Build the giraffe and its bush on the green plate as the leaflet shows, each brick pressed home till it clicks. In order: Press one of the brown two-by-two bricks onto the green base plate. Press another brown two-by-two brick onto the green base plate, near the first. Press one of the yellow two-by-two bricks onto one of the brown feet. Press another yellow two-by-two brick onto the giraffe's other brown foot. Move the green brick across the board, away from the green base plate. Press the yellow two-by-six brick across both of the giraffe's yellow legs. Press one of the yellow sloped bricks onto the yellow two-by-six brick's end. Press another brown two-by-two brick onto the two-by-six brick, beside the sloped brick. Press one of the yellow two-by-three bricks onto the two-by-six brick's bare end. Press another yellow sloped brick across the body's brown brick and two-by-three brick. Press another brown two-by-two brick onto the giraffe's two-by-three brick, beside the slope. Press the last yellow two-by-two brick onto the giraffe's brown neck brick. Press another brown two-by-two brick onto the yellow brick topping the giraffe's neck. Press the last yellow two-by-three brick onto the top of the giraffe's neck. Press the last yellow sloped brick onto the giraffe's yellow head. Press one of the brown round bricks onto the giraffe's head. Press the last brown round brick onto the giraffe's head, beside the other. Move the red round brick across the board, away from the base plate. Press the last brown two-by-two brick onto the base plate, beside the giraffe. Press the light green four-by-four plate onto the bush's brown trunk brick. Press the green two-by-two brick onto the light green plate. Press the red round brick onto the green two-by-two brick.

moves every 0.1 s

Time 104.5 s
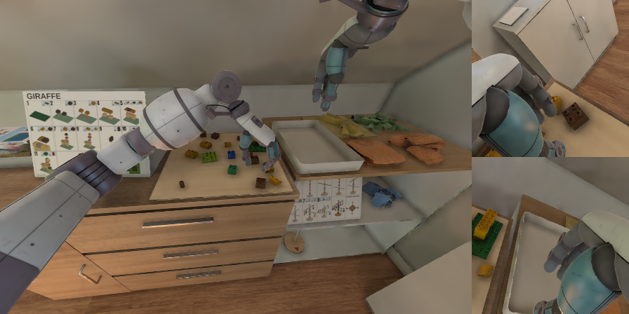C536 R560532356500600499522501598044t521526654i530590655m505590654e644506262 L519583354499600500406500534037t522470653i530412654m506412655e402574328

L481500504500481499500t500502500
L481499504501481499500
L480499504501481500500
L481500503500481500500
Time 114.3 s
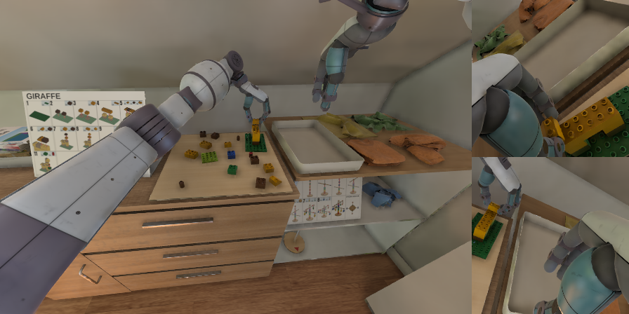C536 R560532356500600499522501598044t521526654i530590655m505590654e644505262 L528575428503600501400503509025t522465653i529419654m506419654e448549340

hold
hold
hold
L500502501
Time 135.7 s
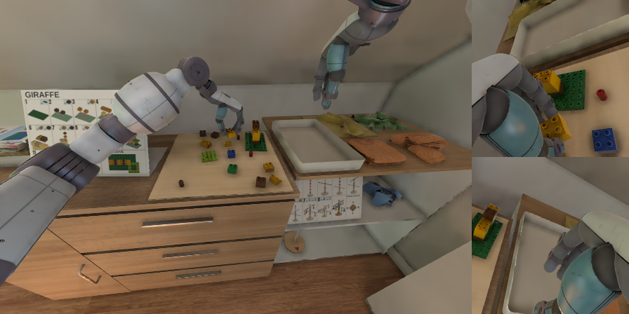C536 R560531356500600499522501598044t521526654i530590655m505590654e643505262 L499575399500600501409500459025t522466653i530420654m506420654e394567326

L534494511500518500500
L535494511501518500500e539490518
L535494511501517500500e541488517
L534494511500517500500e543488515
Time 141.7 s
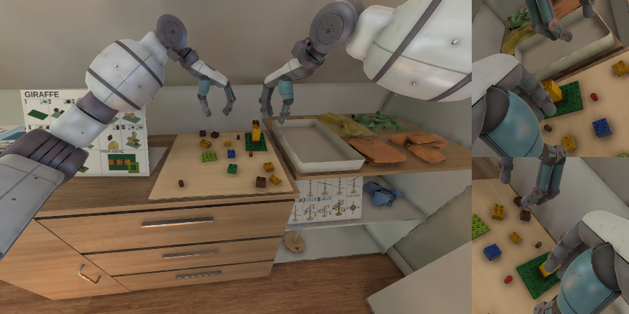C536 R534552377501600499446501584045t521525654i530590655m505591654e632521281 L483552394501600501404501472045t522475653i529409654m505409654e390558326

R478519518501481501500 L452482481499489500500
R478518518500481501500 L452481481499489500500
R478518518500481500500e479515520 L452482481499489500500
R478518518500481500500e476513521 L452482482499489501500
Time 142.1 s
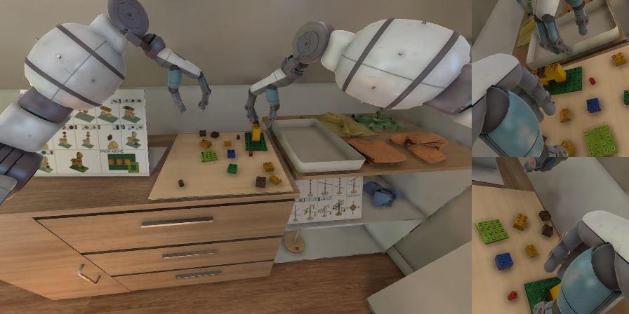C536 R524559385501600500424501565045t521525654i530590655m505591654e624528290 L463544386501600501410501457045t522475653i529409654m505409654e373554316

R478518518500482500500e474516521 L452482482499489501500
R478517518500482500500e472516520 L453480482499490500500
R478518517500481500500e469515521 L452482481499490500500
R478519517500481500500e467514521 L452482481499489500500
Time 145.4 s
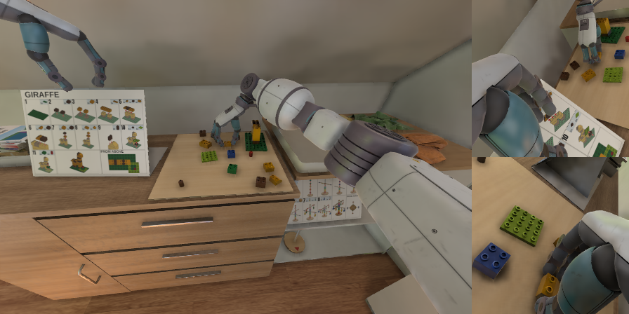C536 R493594406500600500401500484031t522533654i530583655m505585654e568548316 L403521363500600499439499421045t522475653i529409654m505409654e338541275

Rt500505500i500495500m500496500
Rt500500499i499500500m500495501
Rt500502499i499498499m501500500
Rt501512497i499492498m501498499
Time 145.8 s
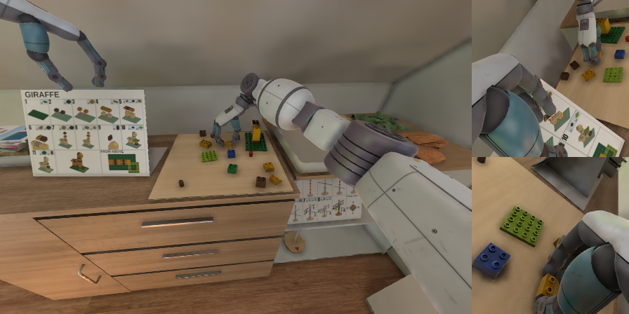C536 R493594406500600500401500484029t521533653i530582655m506582655e568548316 L403521363500600499439499421045t522475653i529409654m505409654e338541275

Rt502524494i500485496m501496497
Rt503532489i500479493m500491496
Rm500490496
R500495500t503530490
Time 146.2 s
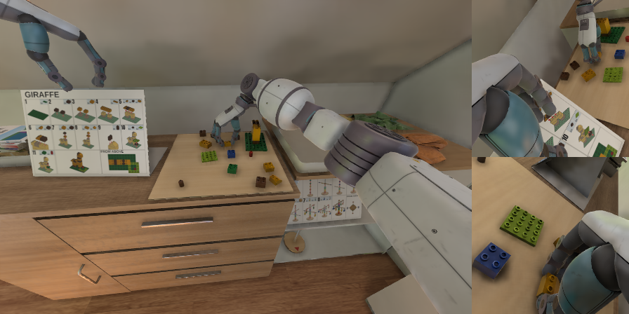C536 R494594406500600500401500484025t521536653i530581655m506583654e568548316 L403521363500600499439499421045t522475653i529409654m505409654e338541275

R500489500
R500483500
R500480499
R500485499
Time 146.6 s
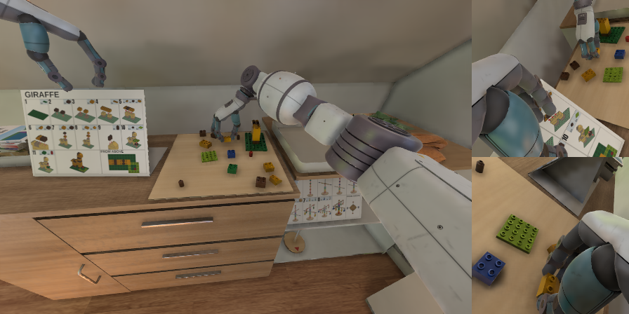C536 R493587406500600500401500484025t521536653i530581655m506583654e568546316 L403521363500600499439499421045t522475653i529409654m505409654e338541275

R500494500
hold
hold
R507484502500502500500
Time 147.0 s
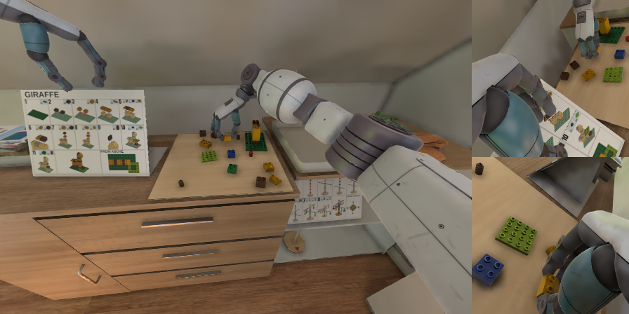C536 R494586406500600500401500484025t521536653i530581655m506583654e568545316 L403521363500600499439499421045t522475653i529409654m505409654e338541275

R515467505500505500500e509480499
R523457507500507500500e512474498
R527459508500507500500e512478496
R535469511500508500500e515484496
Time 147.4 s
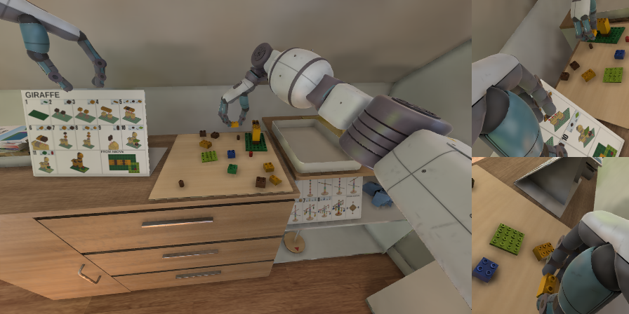C536 R504569409500600500400500494025t521536653i530581655m506583654e572536316 L403521363500600499439499421045t522475653i529409654m505409654e338541275

R542481514500508500500e516489496
R547491516500508500500t504529490e516493496
R546498516500507500500e513496496
R535510512500506500500e512503497
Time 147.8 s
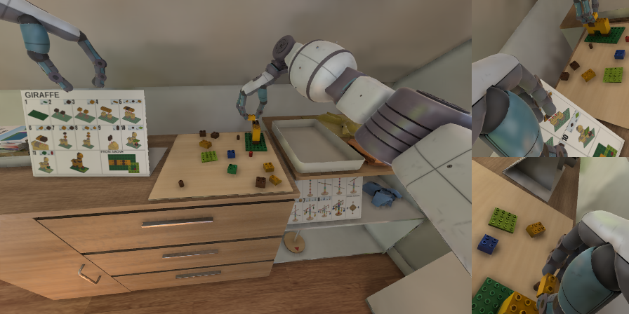C536 R523566415500600500400500505025t521536653i530581655m506583654e578533314 L403521363500600499439499421045t522475653i529409654m505409654e337541275

R522518507500504500500e511508498
R510515503
hold
R500499500
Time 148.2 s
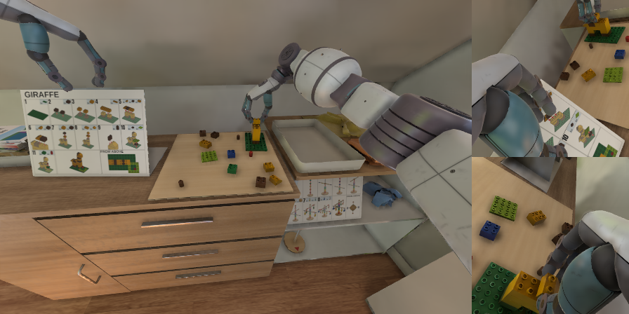C536 R527571416499600500400499507025t521536653i530581655m506583654e581535313 L403521363500600499439499421045t522475653i529409654m505409654e337541275

hold
hold
hold
R500501501
R500503501500500501500
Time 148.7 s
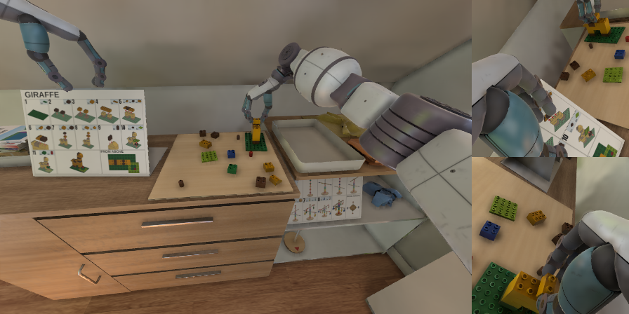C536 R527571416500600500400500507025t521536653i530581655m506583654e581535313 L403521363500600499439499421045t522475653i529409654m505409654e338541275

R500505501
R501505500
R501504500
R500502499
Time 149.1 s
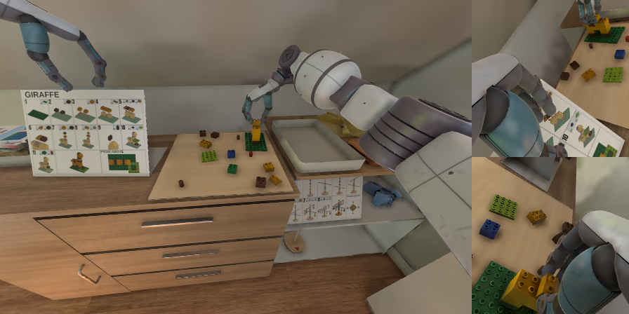C536 R527573416499600500400499507025t521536653i530581655m506582654e582536313 L403521363500600499439499421045t522475653i529409654m505409654e338541275

R500501499t505529490
R501501500
hold
R500501501
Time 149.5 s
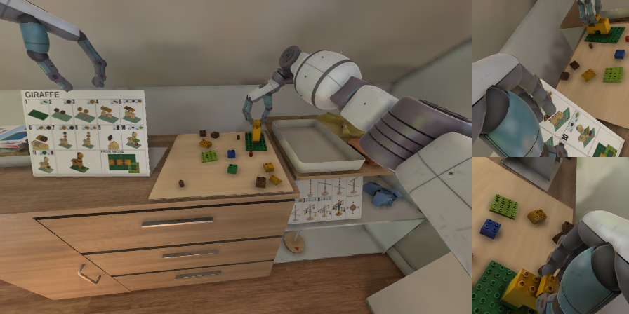C536 R527573416499600500400499507025t522536653i530581655m506582654e582536313 L403521363500600499439499421045t522475653i529409654m505409654e338541275

R500501502
R499501501
hold
R499502499
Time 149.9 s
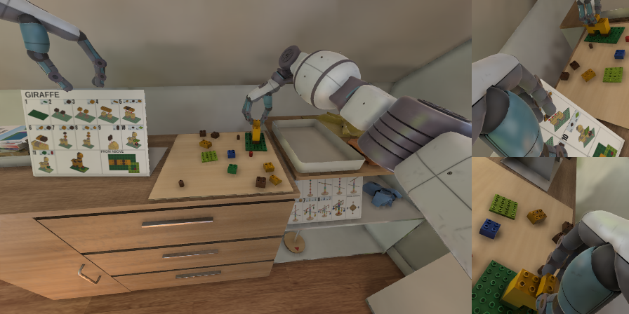C536 R527573417499600500400499507025t522536653i530581655m506582654e581536313 L403521363500600499439499421045t522475653i529409654m505409654e338541275

hold
R500502499
hold
R500502500
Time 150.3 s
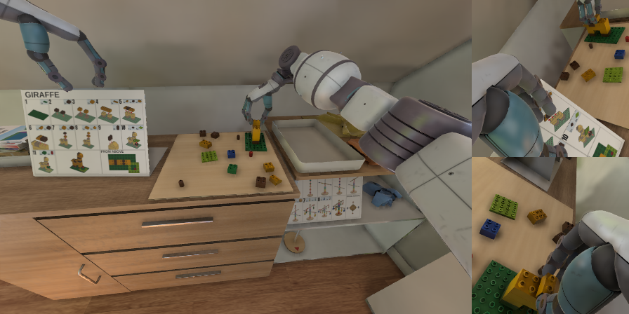C536 R527573416499600500400499507025t522536653i530581655m506582654e582537313 L403521363500600499439499421045t522475653i529409654m505409654e338541275

R500504501
R500506501
R500508501
R500509501
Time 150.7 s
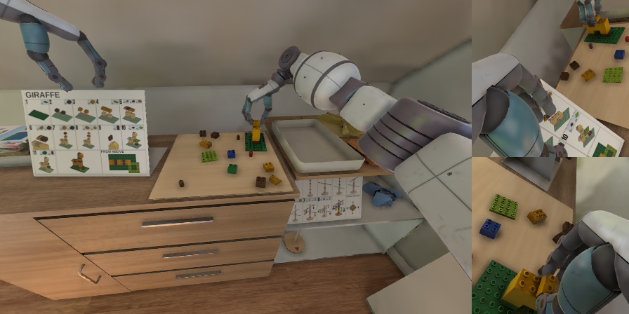C536 R527573417499600501400499507025t522536653i530581655m506582654e582537314 L403521363500600499439499421045t522475653i529409654m505409654e338541275

R501510501
R501511501
R500513501
R500514501t503530490
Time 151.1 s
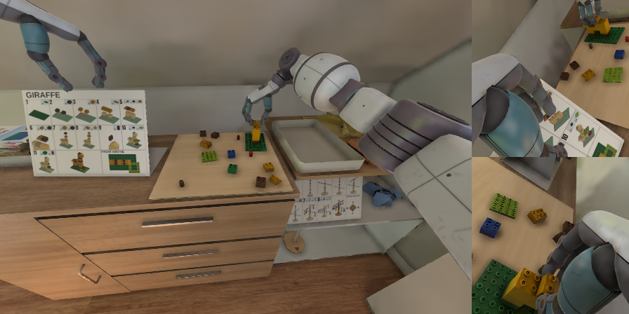C536 R527574417498600501400498507025t522536653i530581654m506582654e582538314 L403521363500600499439500421045t522475653i529409654m505409654e338541275

R500515501499500500500
R500502502
hold
R500503501500500500500
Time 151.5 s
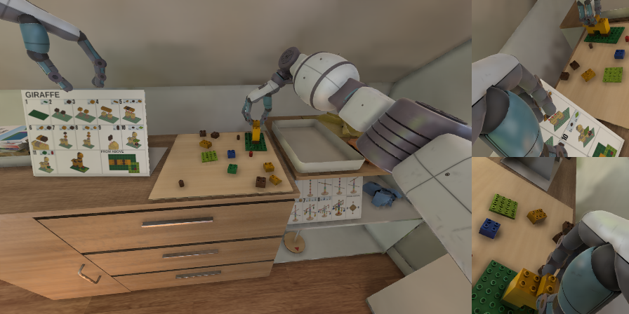C536 R527574417498600500400498507025t521536653i530581654m506582654e581537313 L403521363500600499439499421045t522475653i529409654m505409654e338541275

hold
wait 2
R501502500t502519495i499488497m500495499
Rt500503500i500498500m500499500
R501501500t500499500i500501500m500501500
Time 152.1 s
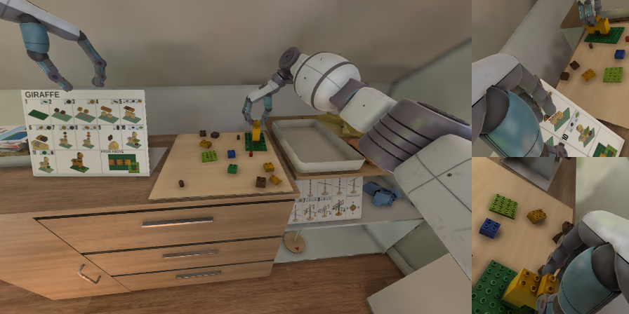C536 R527573417498600500400498507027t521535653i530582655m506583654e582538313 L403521363500600499439499421045t522475653i529409654m505409654e338541275

hold
R500500500t500500499i500500499m500501499
R500499500t500499500i500501500
R500493500t500496500i500504500m500504500
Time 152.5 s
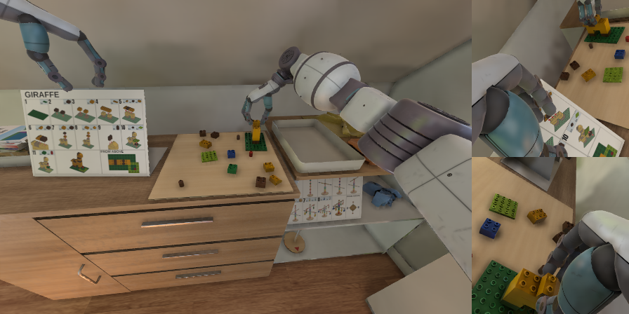C536 R527573416498600500400498507031t521533653i530584655m506584653e582537313 L403521363500600499439499421045t522475653i529409654m505409654e338541275

R499486500500501500500t501491500i500508500m500508501
R492479501500505500500
R483477503500510500500t500495500i500504500m500504501
R473480505500514500500t500499500m500500501
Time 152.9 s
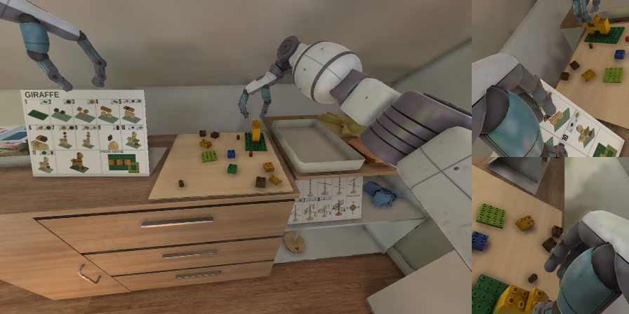C536 R522565417498600500402498517046t521525653i530591654m506592655e581534313 L403521363500600499439499421045t522475653i529409654m505409654e337541275

R467487506500517500500m500499500e500491499
R464493506500519500500
R464494506500519500500
R464495506501519500500
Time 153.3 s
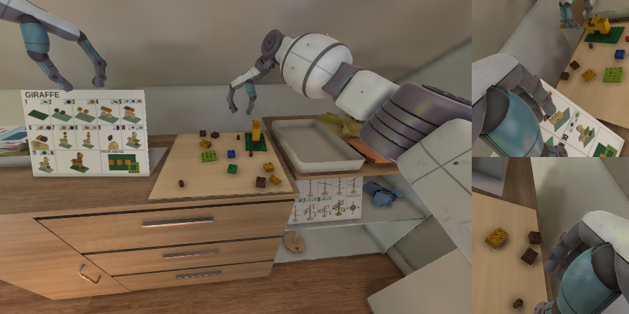C536 R508561420499600499410500543045t521525653i530591655m506591655e579531313 L403521363500600499439499421045t522475653i529409654m505409654e337541275

R463497506501519500500
R463499506501519500500e490490502
R463501507501519501500e487488502
R464504507501519501500
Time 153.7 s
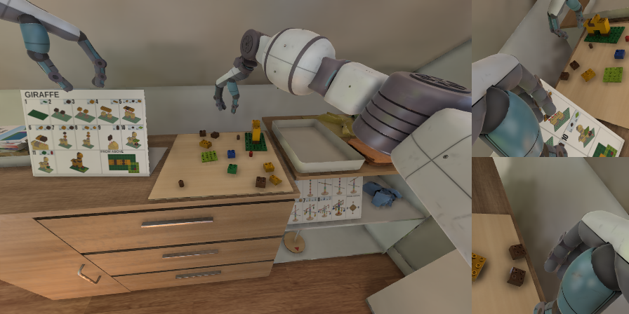C536 R492561423499600500425500566045t521525653i530591655m506591655e574527314 L403522363500600499439499421045t522475653i529409654m505409654e338541275

R464508506500519500500
R466515505500520500500
R467518506501520500500
R471522506501519500500e480496502
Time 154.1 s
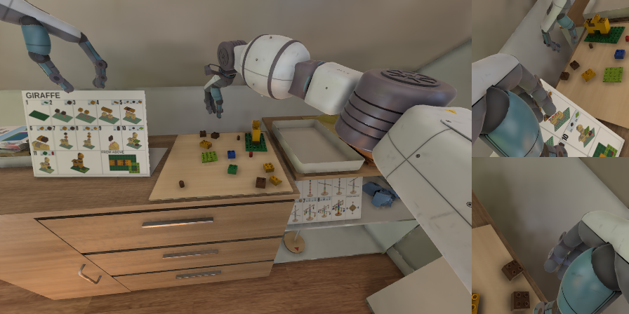C536 R479567426499600499447500585045t521525653i530591655m506591655e565525316 L403522363500600499439499421045t522475653i529409654m505409654e337541274

R473524505501519500500
R474527504501519500500
R475528504500519500500
R477529505500518499500e470513502
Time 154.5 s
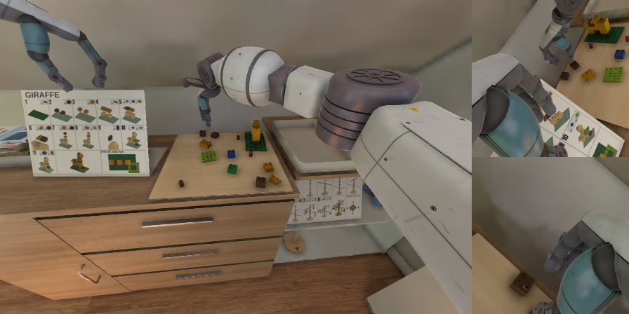C536 R468577428499600499471501596045t521525653i530591655m506591655e555525317 L403521363500600499439499421045t522475653i529409654m505409654e338541275

R480527504501516499500e473516502
R488519502501510499500
R496506501
hold
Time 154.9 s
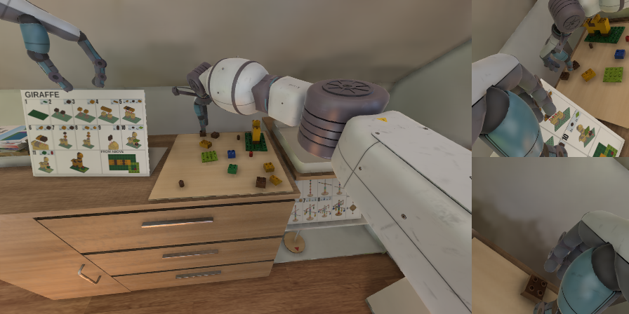C536 R464583429500600500483500599045t521525653i530591655m506591655e547529317 L403521363500600499439499421045t522475653i529409654m505409654e338541275

hold
hold
hold
hold
R500501500
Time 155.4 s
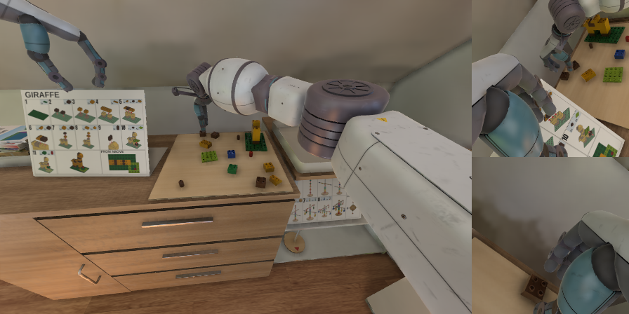C536 R464584429500600500483500599045t521525653i530591655m506591655e547529317 L403521363500600499439499421045t522475653i529409654m505409654e338541275

hold
hold
R500500500
hold
R497503502
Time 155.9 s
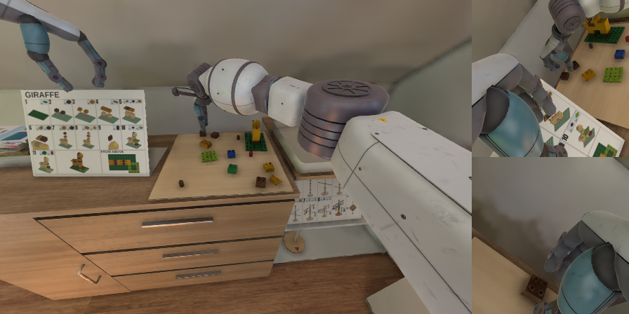C536 R464584429500600500483500599045t521525653i530591655m506591655e547529318 L403521363500600499439499421045t522475653i529409654m505409654e337541275

R492509505500501500500
R490515506
R493518505500501500500
R497517503
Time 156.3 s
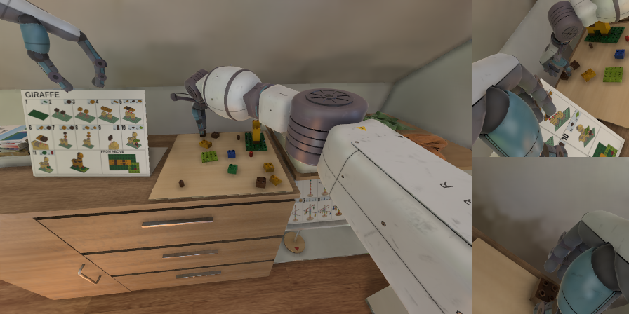C536 R461590431500600499484500599045t521525653i530591655m506591655e541533317 L403521363500600499439499421045t522475653i529409654m505409654e338541275

R500515501
R501510500
R500505500
hold
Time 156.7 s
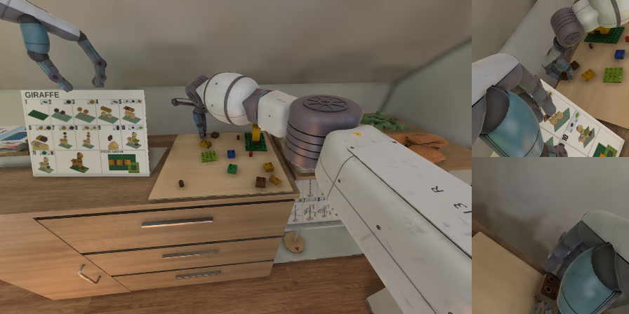C536 R461594431500600500484500599045t521525653i530591655m506591655e541536318 L403521363500600499439499421045t522475653i529409654m505409654e337541275

hold
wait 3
R501499500
hold
R501499500
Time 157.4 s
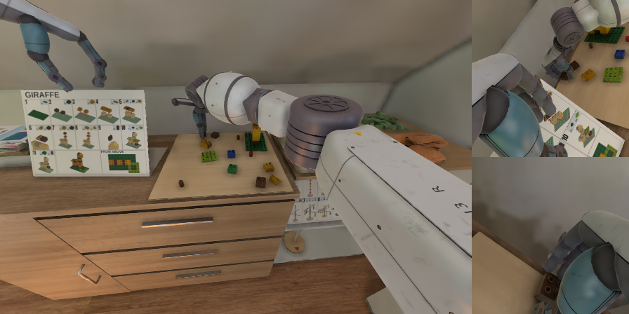C536 R461593431500600500484500599045t521525653i530591655m506591655e541536318 L403521363500600499439499421045t522475653i529409654m505409654e338541275

hold
hold
Rt500503500i500497500m500496500
Rt500505500i500495500m500495500
Rm500495500
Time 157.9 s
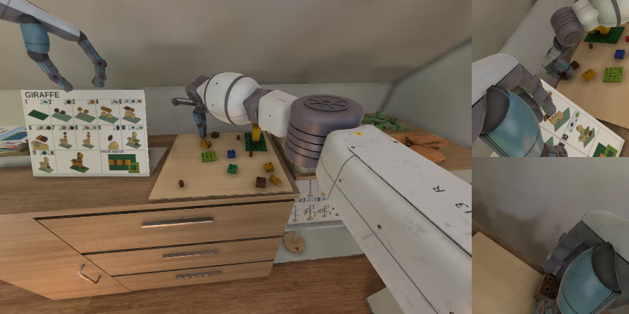C536 R461593431500600500484500599038t522528653i530587655m506587655e541536318 L403521363500600499439499421045t522475653i529409654m505409654e338541275

Rt500504500i500495500m500495500
Rt500504500i500495500m500495500
Ri500495500m500495500
Rt500504500i500495500m500495500
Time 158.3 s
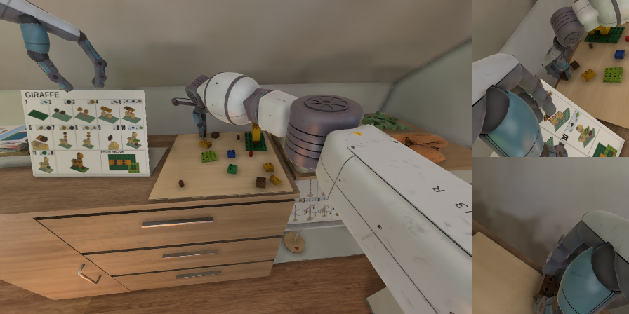C536 R461593431500600500484500599030t522532653i530582655m506581655e541536318 L403521363500600499439499421045t522475653i529409654m505409654e337541275

Rt500499500i500495500m500499500
Rt500510498i500494499m500497499
Rt502522494i499488496m500494497
Rt503532490i499483494m500491496
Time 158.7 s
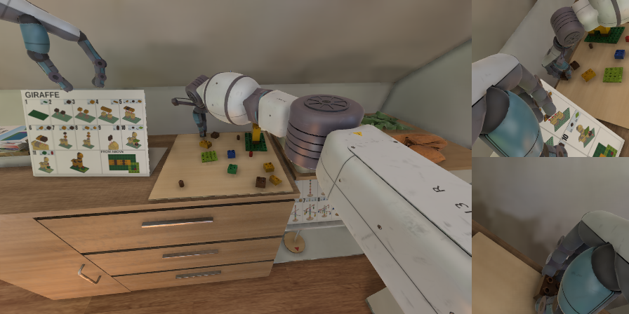C536 R461593431500600500484500599026t522533653i530580655m506580654e541536318 L403521363500600499439499421045t522475653i529409654m505409654e337541275

Rt503530490
R500497500t503530490i500481493m501489496
R500492500
R500485500
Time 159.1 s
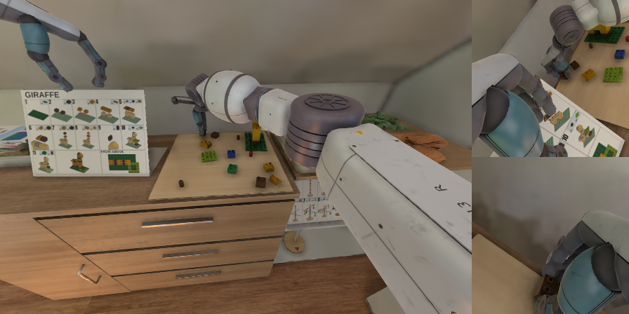C536 R461591431500600500484500599025t522534653i530580654m506580654e541535318 L403521363500600499439499421045t522475653i529409654m505409654e337541275

R500480500
R500482500e499487499
R500491499e501493499
Re500497500
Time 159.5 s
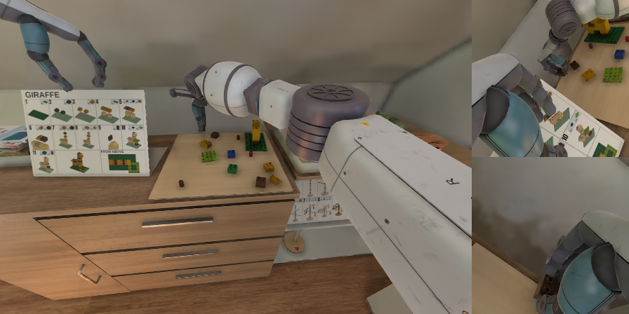C536 R461585431500600500484500599025t522534653i530580654m506580654e541531318 L403521363500600499439499421045t522475653i529409654m505409654e338541275

hold
hold
R509490497500493500500
R518479493500486500500
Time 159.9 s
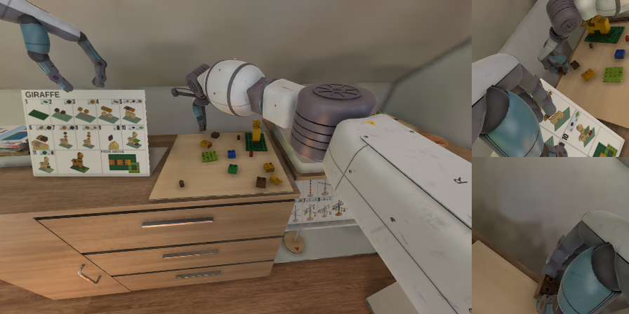C536 R463583430500600500478500598025t522534653i530580654m506580654e544531317 L403522363501600499439499421045t522475653i529409654m505409654e338541274

R525472492500483501500
R526474491500482501500
R526477491499482500500
R526480490499481500500
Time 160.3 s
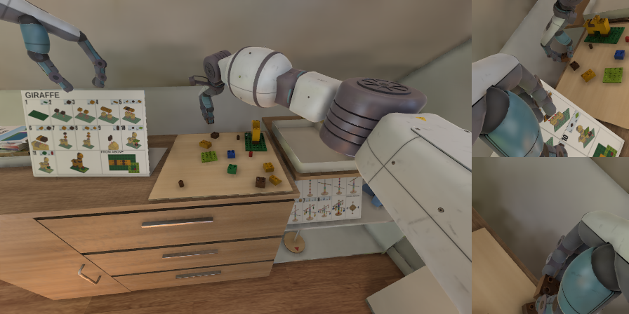C536 R473573426500600500454500589025t522534653i530580654m506580654e559529317 L403521363500600499439499421045t522475653i529409654m505409654e337541275

R528483489499481500500e531500497
R532486489499482500500e531501496
R533488488499482501500e530504496
R533491488499481501500e529507495
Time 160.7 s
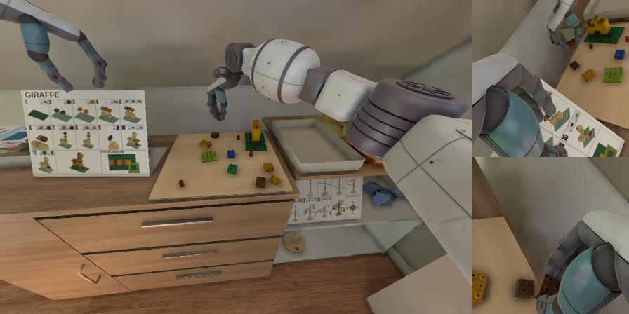C536 R486567421500600500432500573025t522534653i530580654m506580654e572529315 L403521363501600499439500421045t522475653i529409654m505409654e337541275

R534494488499481500500
R534496488499482500500
R533496488499482500500
R534498488499481500500
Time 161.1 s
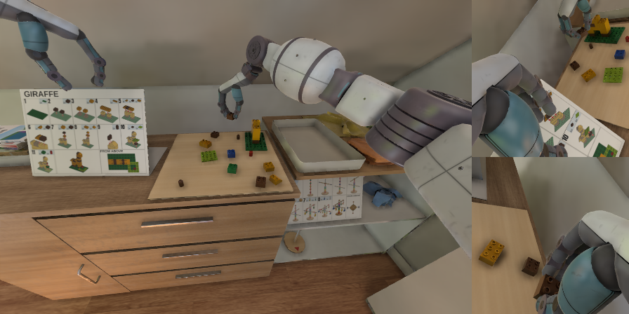C536 R500565416500600501415500553025t522534653i530580654m506580654e583532313 L403521363501600499439500421045t522475653i529409654m505409654e338541275

R534499488499481500500
R534501488498482500500e513504496
R534501488498482500500
R534500487499481500500
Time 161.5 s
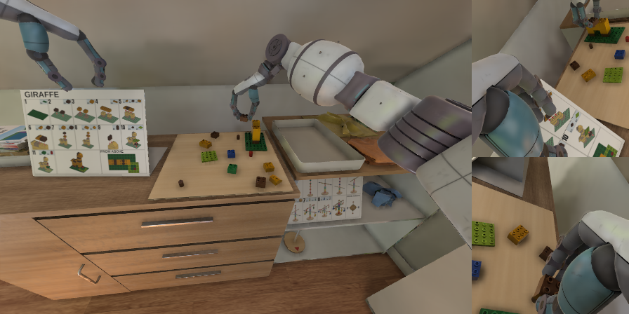C536 R514565410500600500404500529025t522534653i530580654m506580654e589535310 L403521363500600499439499421045t522475653i529409654m505409654e338541275

R534501487499481499500
R532502489499482499500
R523510496499485500500
R513518503499489500500
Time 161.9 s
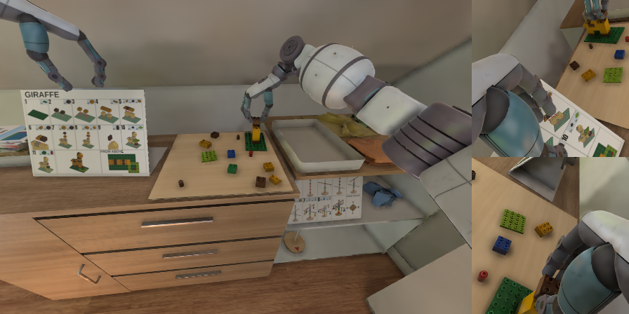C536 R525568407499600500400499505025t522534653i530580654m506580654e592538310 L403521363500600499439499421045t522475653i529409654m505409654e337541275

R504515504e490501505
R500506502499498499500
hold
hold
